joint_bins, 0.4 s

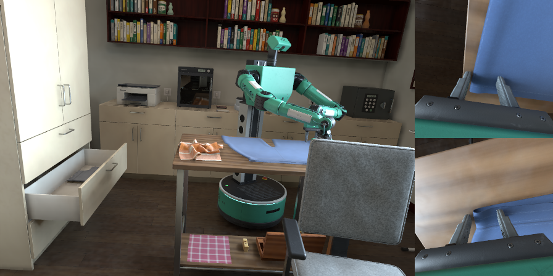R joints 75 19 -83 44 79 -81 55, 783 -229 454, 0 0 -100, -49 -87 0, 50. L joints 55 30 -76 114 59 -97 50, 458 73 454, 1 0 -100, -49 -87 0, 50. Torso joints 611. Base. Camera 1675 -1418 909, -84 47 -26, 47 88 6

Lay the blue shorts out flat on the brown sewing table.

126 124 128 120 128 130 124 115 126 127 127 125 126 131 126 116 128 128 128 128
